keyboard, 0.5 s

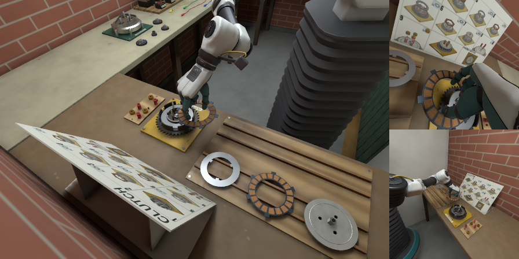R -23 435 446, 0 100 0, -81 0 -59, 28, tips 16 13 126, 21 78 126, 6 35 76, -9 33 67, -20 32 66. Base. Camera 558, -4 76 65, 100 6 0

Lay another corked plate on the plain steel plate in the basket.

> f1 s2 z31 B 68 -1 -11.8
